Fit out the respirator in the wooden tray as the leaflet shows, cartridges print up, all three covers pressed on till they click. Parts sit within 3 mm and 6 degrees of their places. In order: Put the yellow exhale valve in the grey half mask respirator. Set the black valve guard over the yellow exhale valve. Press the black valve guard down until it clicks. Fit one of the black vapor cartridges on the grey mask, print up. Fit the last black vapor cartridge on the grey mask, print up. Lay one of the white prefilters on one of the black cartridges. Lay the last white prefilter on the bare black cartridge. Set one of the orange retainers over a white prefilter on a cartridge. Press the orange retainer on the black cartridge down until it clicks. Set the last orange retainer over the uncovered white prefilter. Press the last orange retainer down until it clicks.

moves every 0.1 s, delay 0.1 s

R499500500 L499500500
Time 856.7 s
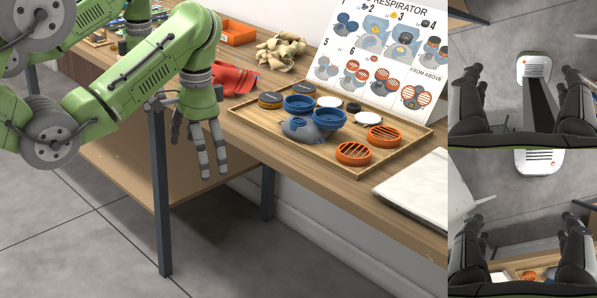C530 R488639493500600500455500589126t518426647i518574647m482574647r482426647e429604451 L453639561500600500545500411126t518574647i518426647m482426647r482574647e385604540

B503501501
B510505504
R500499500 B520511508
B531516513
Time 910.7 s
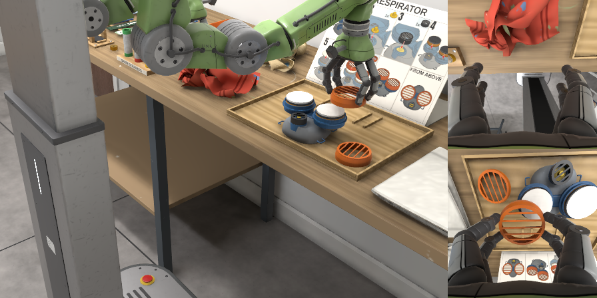C530 R571641571502600500433501574069t519457647i518542647m482541647r482457647e504603539 L478639637500600500561500421126t518574647i518426647m482426647r482574647e415604603

R479510503
R491513501
R497510499
hold
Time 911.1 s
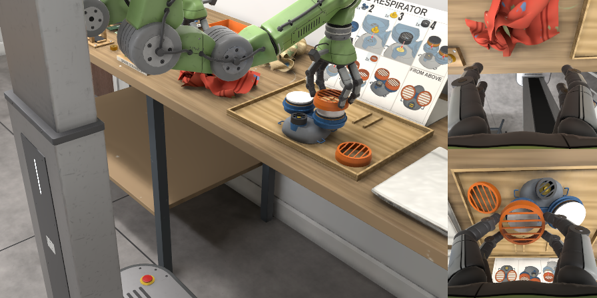C530 R566646572501600500433501574069t519457647i518542647m482541647r482457647e500605538 L478639637500600500561500421126t518574647i518426647m482426647r482574647e415605603

hold
hold
hold
hold
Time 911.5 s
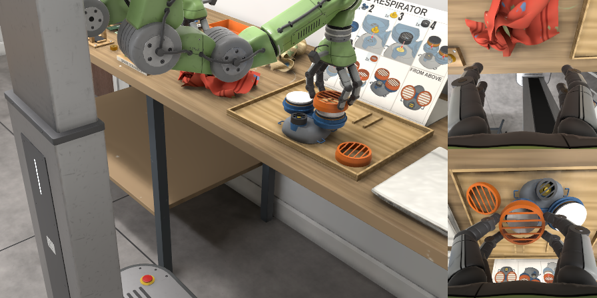C530 R566646572500600500433500574069t519457647i518542647m482541647r482457647e500605538 L478639637500600500561500421126t518574647i518426647m482426647r482574647e415605603

hold
R500503501
R500508501
R501512502
R501513501
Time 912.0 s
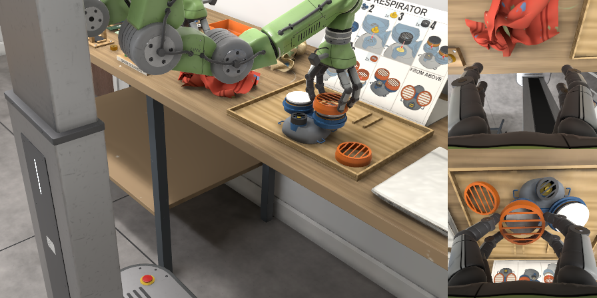C530 R566649572500600500433500574069t519457647i518542647m482541647r482457647e501607538 L478639637500600500561500421126t518574647i518426647m482426647r482574647e415605603

R500511501
R499509500t500507500i500488499m500488499r500514499
R499505500t500502500i500496500m500496500r500505500
R499502499t500499500i500501500m500501500r500499500
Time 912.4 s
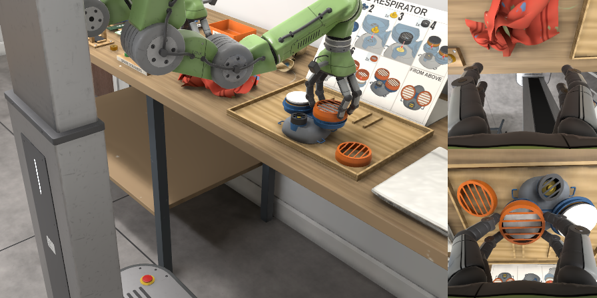C530 R567653573500600500433500574070t519456647i518542647m482542647r482457647e500610538 L478639637500600500561500421126t518574647i518426647m482426647r482574647e415605603

R499500499t500499500i500501500m500501500r500499500
Rt500498500i500502500m500502500r500498500
R499500500t500498500i500502500m500502500r500498500
R499500500t500496500i500504500m500504500r500496500
Rt500498500m500504500r500497500
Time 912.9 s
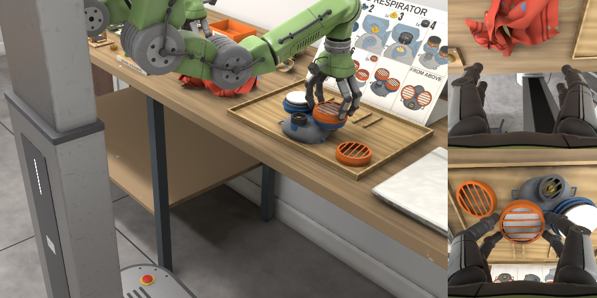C530 R567653573500600500433500574075t519454647i518545647m482544647r482455647e500610538 L478639637500600500561500421126t518574647i518426647m482426647r482574647e415605603

hold
hold
R499494499
R499489499
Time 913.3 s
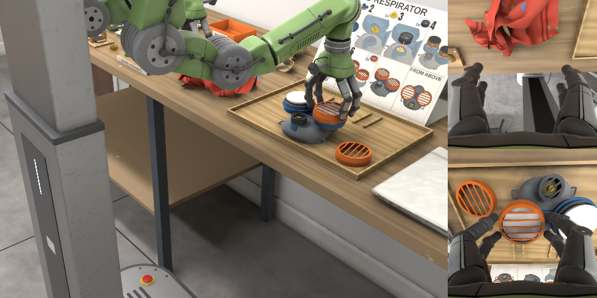C530 R567653572500600500433500574080t519452647i518548647m482547647r482452647e500610538 L478639637500600500561500421126t518574647i518426647m482426647r482574647e415605603

R499488500
R499492500
R499495500
hold
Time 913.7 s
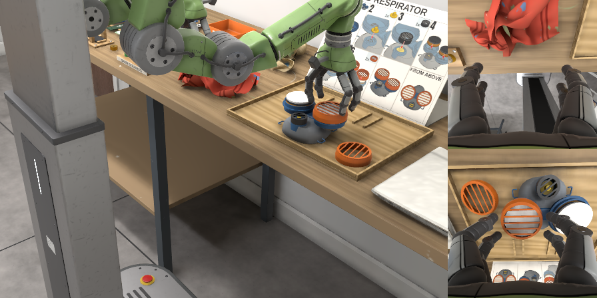C530 R567649573500600500433500574080t519452647i518548647m482547647r482452647e501608538 L478639637500600500561500421126t518574647i518426647m482426647r482574647e415605603

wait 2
Rt499506500i500495500m500495500r500505500
Rt499512500i500489500m500489500r500511500
Rt500512500i500488500m500488500r500512500
Rt500501500i500498500m500498500r500502500
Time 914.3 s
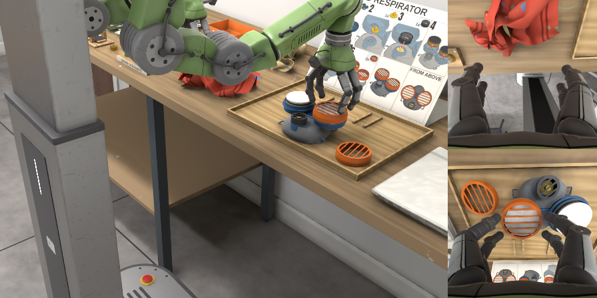C530 R567649573500600500433500574062t518462647i518539647m482539647r482460647e501608538 L478639637500600500561500421126t518574647i518426647m482426647r482574647e415605603

Rt500504499i500492499m500492499r500508499
Rt500502500i500498500m500498500r500502500
Rt500503500i500496500m500496500r500504500
Rt500508499i500490499m500490499r500510499
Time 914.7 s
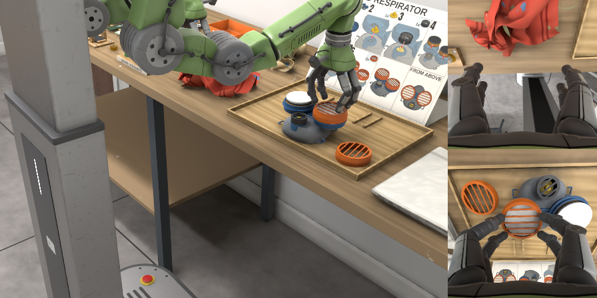C530 R567649573500600500433500574055t518465647i518535647m482535647r482465647e501608538 L478639637500600500561500421126t518574647i518426647m482426647r482574647e415605603

R499502499t500502500i500497500m500497500r500503500
R499507498i500501500m500501500r500499500
R499510498t500497501i500504501r500496501
R499511499r500497500
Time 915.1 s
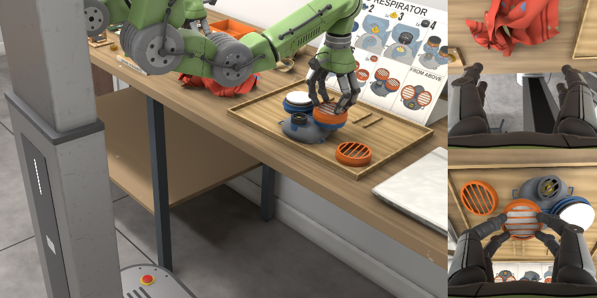C530 R567650572501600500433500574048t518467647i518531646m482531646r482469646e501609538 L478639637500600500561500421126t518574647i518426647m482426647r482574647e415605603

R499515499500500501500i500503501r500496501
R499518499i500504501m500504501
R499519499t500499500i500505501m500505501r500495501
Rm500506501
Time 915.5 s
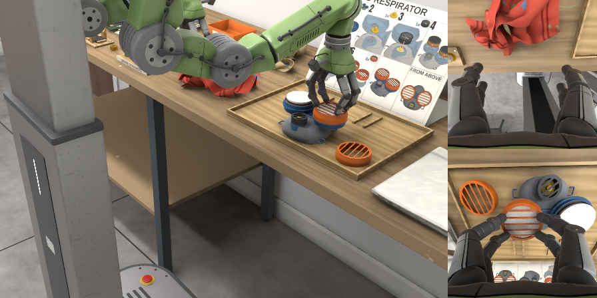C530 R567651572501600501433500574049t518466646i518531645m482531645r482468646e501609538 L477639637500600500561500421126t518574647i518426647m482426647r482574647e415605603

R499515499i500506503m500507502r500495501
R499509499t500499501i500507503r500494501
R499503499m500508502
R499496499t500498501i500508503m500508502r500493502
R498492499t500493500i500513502m500513501r500489501
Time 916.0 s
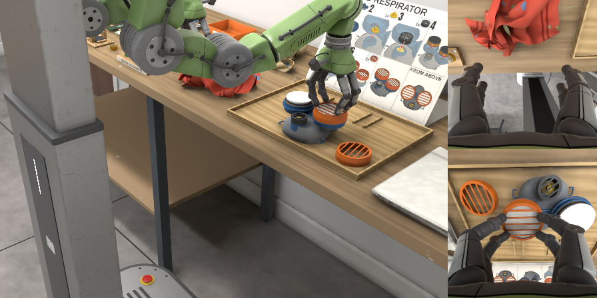C530 R567650572500600500433500574051t518466647i518533646m482534646r482466646e501608538 L478639637500600500561500421126t518574647i518426647m482426647r482574647e415605603

R498489499t500489500i500517500m500514500r500486500
R498491499i500508498m500508499r500492499
Ri500502498m500502499r500497499
R499498500i500498499
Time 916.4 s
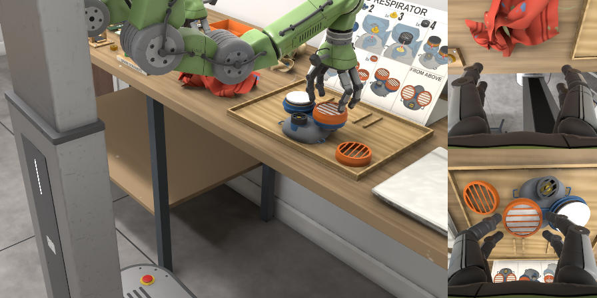C530 R567647572500600500433500574076t518456647i518547647m482547647r482454647e501607538 L478639637500600500561500421126t518574647i518426647m482426647r482574647e415605603

hold
hold
R502499494500496500500t500496499i500504500m500504500r500496500
R504499486500490500500
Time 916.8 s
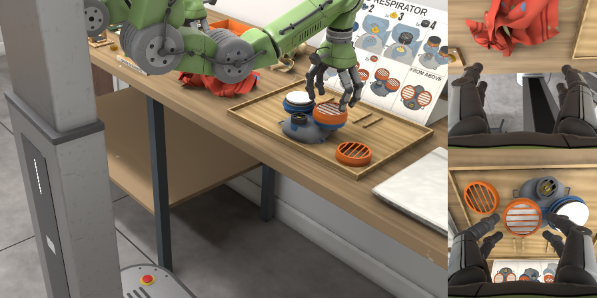C530 R567647572500600500432500574075t518455647i518546646m482545646r482455646e501606538 L478639637500600500561500421126t518574647i518426647m482426647r482574647e415605603

R509498475500482500500t500496500
R514498465500475500500
R517497458500470499500
R518500456500469499500
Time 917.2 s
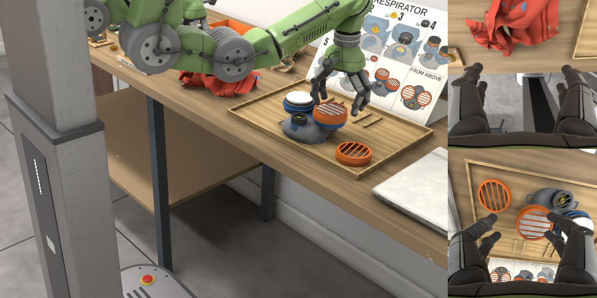C530 R572647561500600500414500552083t518450647i518549646m482549646r482451646e502604534 L478639637500600500561500421126t518574647i518426647m482426647r482574647e415605603

R514510464500474500500
R510521474500481500500
R505530486499489499500
R502532495499495499500
